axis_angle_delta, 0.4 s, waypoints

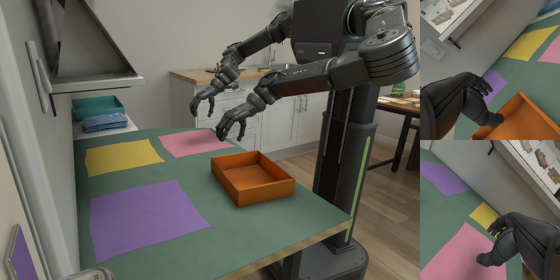R 502 -146 140, 18 2 -98, 98 9 18, 48, tips 12 9 105, 17 70 105, 4 70 105, -11 70 102, -23 72 92. L 504 135 143, 19 -2 -98, -98 9 -19, 48, tips 13 -9 105, 18 -70 105, 3 -70 105, -10 -70 102, -23 -72 92. Base. Camera 812 833 435, -31 -88 -37, -94 33 -1

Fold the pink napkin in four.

right position: 0.0 0.0 0.0; rotation: 0.01 -0.76 0.65 0.4; gripper: 4.8; thumb: 0.0 0.0 0.0; index: 0.0 0.0 0.0; middle: -0.1 0.1 0.0; ring: 0.0 0.0 0.0; little: 0.0 0.0 0.0
left position: 0.0 0.0 0.0; rotation: -0.93 0.34 0.12 0.1; gripper: 4.9; thumb: 0.0 -0.1 0.0; index: 0.0 0.0 0.0; middle: 0.0 0.0 0.0; ring: 0.0 0.0 0.0; little: 0.0 0.0 0.0
base: 1.0 -11.6 2.3
